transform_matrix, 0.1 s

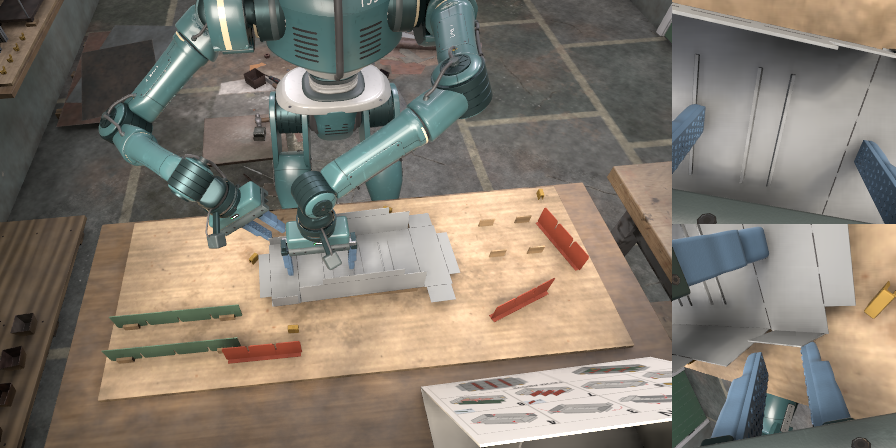R 407 -162 77, -4 57 -82, 4 -82 -57, 26. L 481 -71 47, 2 1 -100, 2 -100 -1, 110. Base. Camera 979 -67 833, -60 3 -80, 9 100 -2
right matrix: 0.998 0.040 -0.039 0.407 0.055 -0.823 0.566 -0.162 -0.009 -0.567 -0.824 0.077; gripper: 0.026
left matrix: 1.000 0.021 0.018 0.481 0.021 -1.000 0.006 -0.071 0.018 -0.006 -1.000 0.047; gripper: 0.110
base: 0.000 0.000 0.000

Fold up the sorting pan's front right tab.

right matrix: 0.999 0.045 -0.026 0.431 0.052 -0.820 0.570 -0.158 0.005 -0.571 -0.821 0.078
left matrix: 1.000 0.026 0.002 0.478 0.026 -1.000 -0.014 -0.070 0.002 0.014 -1.000 0.025
